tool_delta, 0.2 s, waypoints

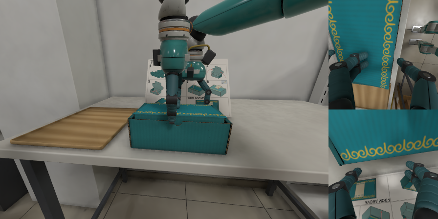R 93 116 437, -1 100 5, -98 -2 22, 100, tips 0 -59 146, 12 58 146, -12 58 147. L 21 90 283, 1 100 10, -10 10 -99, 65, tips 0 40 145, 12 -41 146, -12 -42 146. Base. Head 5 18. Camera 193, 0 30 95, 100 0 0

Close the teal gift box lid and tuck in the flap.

R500500500500500500501t500500500i500500500m500500499 L500502507490499500497t500500500i500502500m500503500 B500500500
